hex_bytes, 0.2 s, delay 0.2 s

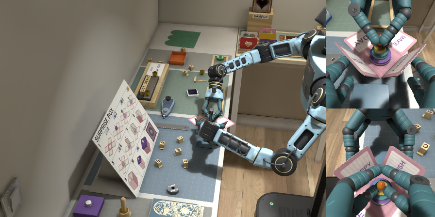R 213 1138 1565, -15 67 -73, -98 -2 18, 0, tips 19 -5 130, 19 8 130, -19 11 129, -19 -11 131. L 203 1156 1506, 13 57 81, 99 1 -16, 91, tips 19 54 131, 19 -54 131, -19 -54 131, -19 54 131. Base. Camera 1208, 0 57 82, 100 0 0

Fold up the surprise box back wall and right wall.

800800800800800800FFF8008008008008008008008008008008008008577F98747F08017E72D8800800800800800800800800800800800800800800800
